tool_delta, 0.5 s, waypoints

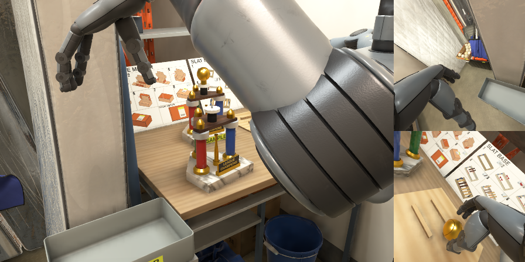R 305 431 1394, -1 100 2, -81 -2 58, 67, tips 17 4 124, 27 88 125, 6 89 125, -13 41 67. L -138 101 478, 1 100 1, 100 -1 1, 96, tips 17 13 122, 29 -106 123, 6 -107 125, -18 -107 121. Base. Camera 509, -1 38 93, 100 3 0

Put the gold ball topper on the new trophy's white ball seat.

R500499522500500500498t500501500i500497500m500497500r500500499 L500500500 B500500500
